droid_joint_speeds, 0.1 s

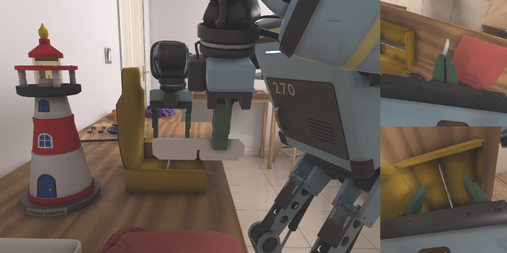R joints 105 24 -80 103 80 -96 9, 471 -60 97, 2 3 -100, -93 37 -1, 76. L joints 99 53 -56 98 97 -105 25, 496 284 184, -9 -25 -96, 34 90 -27, 2. Torso joints 413. Base. Camera 651 587 287, -33 -91 -25, -94 34 1

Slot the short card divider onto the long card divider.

[-0.17, 0.71, 0.10, 0.55, -0.05, 0.10, -0.01, 0.31, 0.00, -0.01, 0.00, 0.00, 0.00, 0.00, 0.01, 1.00, 0.000, 0.000, 0.000, 0.00]
